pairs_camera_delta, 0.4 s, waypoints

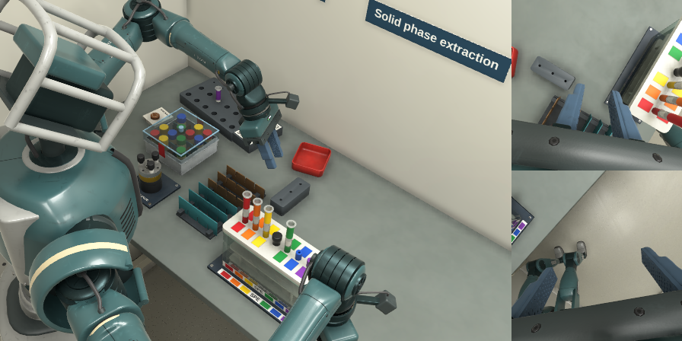R 105 295 1031, -5 73 68, 32 66 -68, 110. L 42 -29 1435, 32 78 53, -38 62 -69, 32. Base. Camera 1188, 6 -73 -68

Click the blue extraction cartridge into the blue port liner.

R: position x=+0 y=+0 z=+0 rotation rx=-0.1 ry=+0.0 rz=+0.0 | L: position x=-25 y=-73 z=+125 rotation rx=+1.3 ry=-1.4 rz=+2.6 | base forward=+0 left=+0 turn_left=+0.0
